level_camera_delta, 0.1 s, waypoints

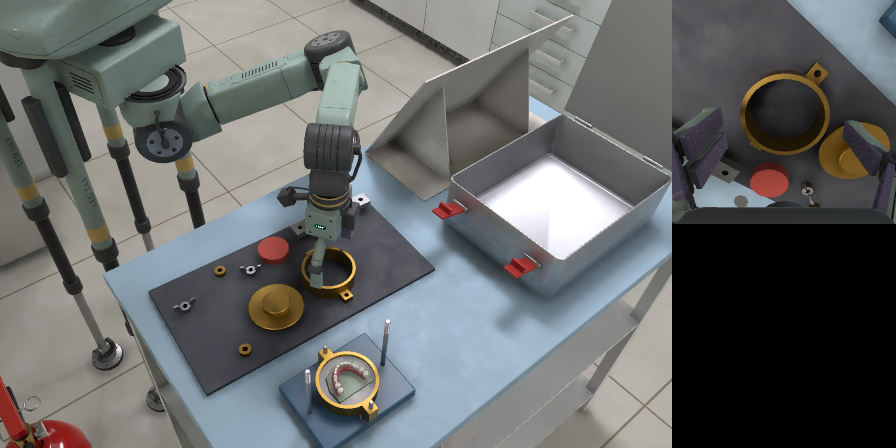R -5 801 689, 0 100 0, -32 0 -95, 112. Base. Camera 862, 1 72 69, 100 -1 0

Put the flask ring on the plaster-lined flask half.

R500500500500500500500 B499500500
